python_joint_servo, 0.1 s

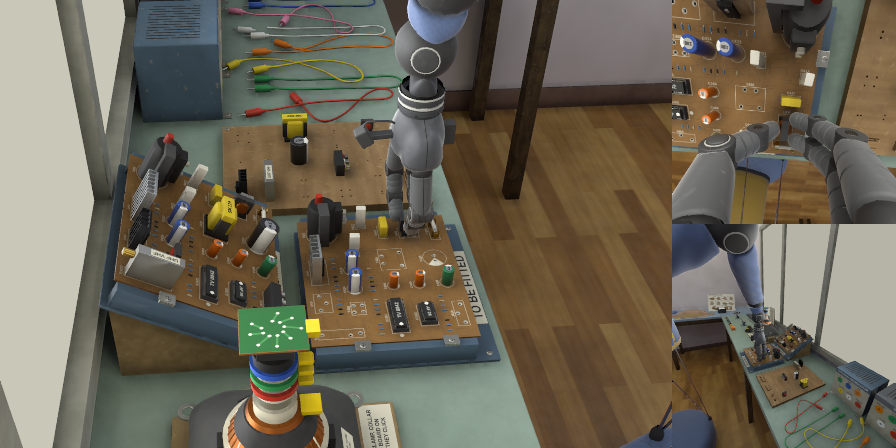R joints 114 17 -124 115 -57 10 -103, 653 -9 830, 0 0 -100, 30 -96 0, 11, tips 0 -17 176, 15 16 177, -15 17 178. Torso joints 603. Base. Camera 623 946 1591, 11 -76 -64, -99 -16 3
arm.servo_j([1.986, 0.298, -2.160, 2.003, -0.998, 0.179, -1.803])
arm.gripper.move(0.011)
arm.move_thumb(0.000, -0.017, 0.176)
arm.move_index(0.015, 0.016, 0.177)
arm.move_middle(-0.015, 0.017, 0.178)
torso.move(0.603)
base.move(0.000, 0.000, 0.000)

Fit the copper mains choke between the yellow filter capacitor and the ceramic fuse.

arm.gripper.move(0.000)
arm.move_thumb(0.000, -0.003, 0.170)
arm.move_index(0.015, 0.006, 0.173)
arm.move_middle(-0.015, 0.006, 0.174)
